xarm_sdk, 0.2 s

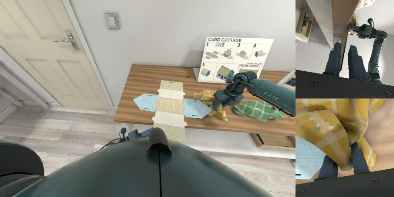R 489 -368 34, 0 3 -100, 0 -100 -3, 22. L 331 0 3, 53 -85 -1, 1 0 100, 14. Base. Head 4 49. Camera 107 6 524, 65 5 -76, 8 -100 0
right.set_servo_cartesian([488.7, -368.1, 33.7, -178.0, -0.3, 0.2])
right.set_gripper_position(168)
left.set_servo_cartesian([330.8, -0.3, 2.7, 90.4, 0.4, 32.2])
left.set_gripper_position(108)
base.move(0.0, 0.0, 0.0)
head.move(4.5, 49.5)

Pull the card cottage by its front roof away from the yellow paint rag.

right.set_servo_cartesian([488.7, -368.1, 33.5, -178.0, -0.3, 0.2])
right.set_gripper_position(167)
left.set_servo_cartesian([331.1, -2.3, 2.7, 90.4, 0.4, 31.7])
base.move(-0.2, 0.1, 0.0)
